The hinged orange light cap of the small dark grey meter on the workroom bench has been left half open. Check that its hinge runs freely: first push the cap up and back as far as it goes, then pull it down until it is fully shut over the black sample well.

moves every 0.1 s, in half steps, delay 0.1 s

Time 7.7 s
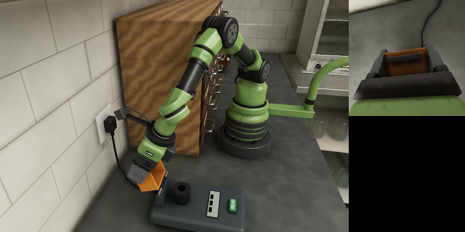C529 R477605370456589510522500598068

hold
R504498498
R512492497500500503500
R522486494501500506500
R535482491502500507500
R544482489501500508500
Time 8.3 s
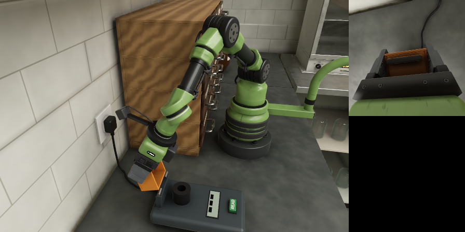C529 R478604370454588510522500598068

R553484488503500510500
R560490486501500511500
R562498485503500512500
R565510485503500510500
R562520485503502510500
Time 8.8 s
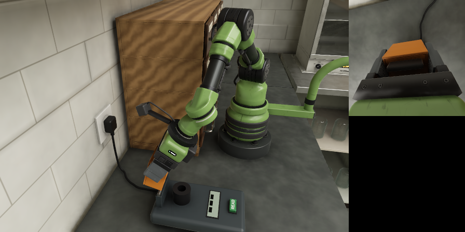C529 R489601368447584512522500598068

R560530486
R553536488500500503500
R544538489502500501500
R536540490
R526536493500500500500
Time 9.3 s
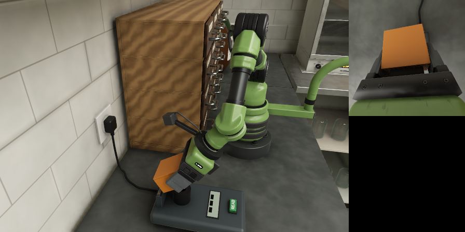C529 R500607365442581513522500598068

R519532495500500500500
R512526497
R510522497500500500500
R507516498
R504512498
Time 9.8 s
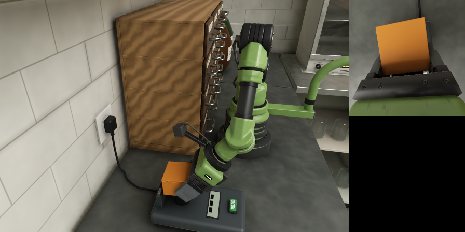C529 R504613364441580513522500598068

R503510500
R503510500
R503512500
R501512498
R501510498
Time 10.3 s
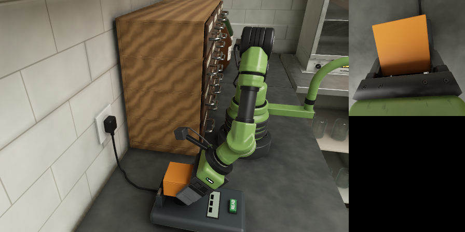C529 R505615364441580513522500598068

hold
hold
hold
hold
R500500500500500500526
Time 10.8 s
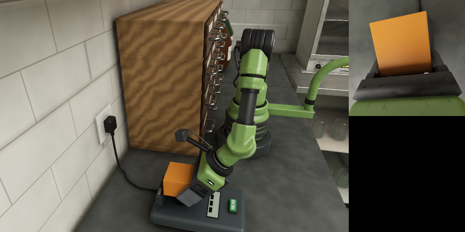C529 R505616364441580513522500598068

R501498498
R507494498
R515484497
R531462493
R543438490
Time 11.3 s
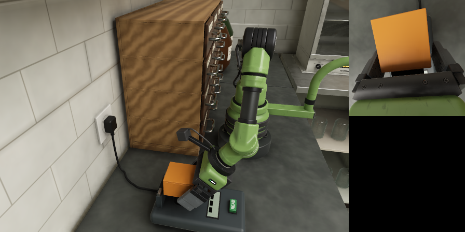C529 R507614364441580513522500598094

R550418488
R547412489
R537424491
R526442493
R515466497
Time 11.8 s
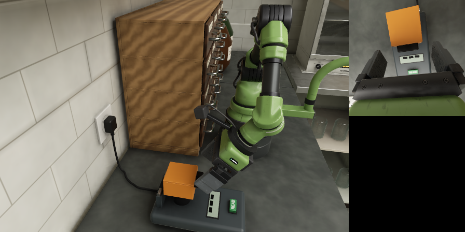C529 R516599362441580513522500598094

hold
R503494500
hold
hold
hold
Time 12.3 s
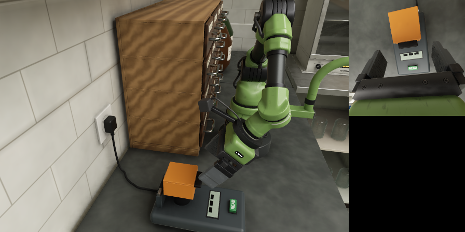C529 R517595361441580513522500598094

hold
hold
hold
hold
hold
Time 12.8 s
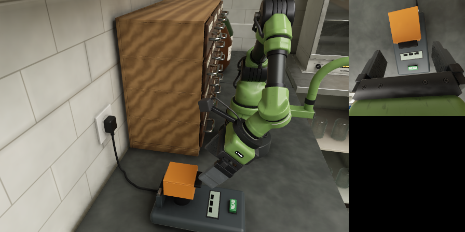C529 R517595361441580513522500598094

hold
hold
hold
hold
hold
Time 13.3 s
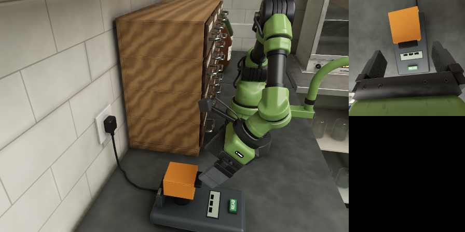C529 R517595361441580513522500598094

done
